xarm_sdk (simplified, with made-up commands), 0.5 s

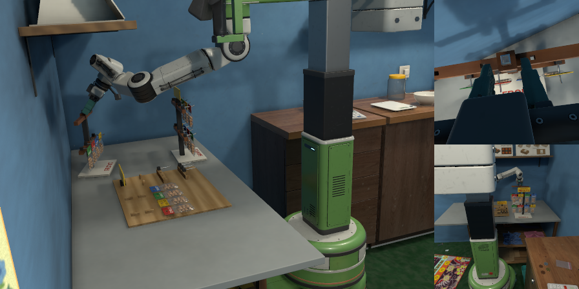R 887 -407 1087, 58 -16 -80, -26 -96 0, 38. Base. Camera 899 1550 1459, -29 -91 -29, -95 31 -6
arm.set_servo_cartesian([887.0, -406.6, 1087.1, -179.8, -37.0, -15.4])
arm.set_gripper_position(341)
base.move(0.0, 0.0, 0.0)

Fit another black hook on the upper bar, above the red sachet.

arm.set_servo_cartesian([873.2, -403.0, 1106.4, -179.8, -37.1, -15.4])
base.move(-0.1, 0.0, 0.0)
